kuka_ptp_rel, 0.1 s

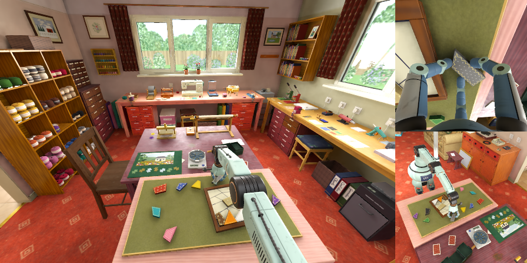R joints 0 79 28 0 64 27, 722 3 31, 8 1 -100, 89 -46 6, 39, tips 0 -27 146, 24 14 146, -24 13 146. Torso joints 317. Base. Head -6 30. Camera 59 201 794, 86 -9 -50, -10 -99 0

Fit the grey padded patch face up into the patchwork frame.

PTP_REL {A1 0.04, A2 -2.00, A3 3.20, A4 -0.07, A5 -1.21, A6 0.98}
GRIP(24.4)
